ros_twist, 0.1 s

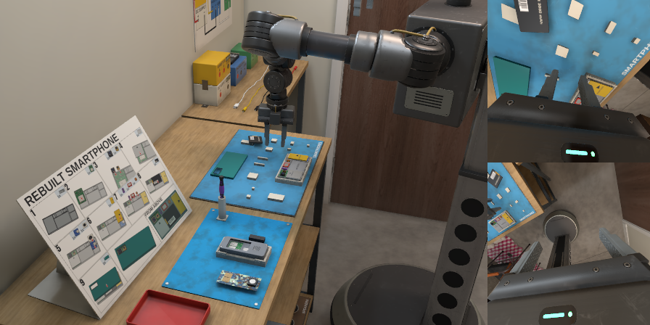R 376 -204 1234, 0 0 -100, 0 -100 0, 110. L 486 181 876, -2 6 -100, -93 -37 -1, 40. Camera -197 1481 1644, 45 -74 -50, -85 -53 0

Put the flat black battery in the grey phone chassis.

right_twist: {linear: {x: 0.000, y: 0.000, z: 0.000}, angular: {x: 0.00, y: 0.00, z: 0.00}}
right_gripper: {position: 0.110}
left_twist: {linear: {x: 0.219, y: -0.121, z: -0.008}, angular: {x: 0.26, y: -0.01, z: 0.51}}
left_gripper: {position: 0.053}
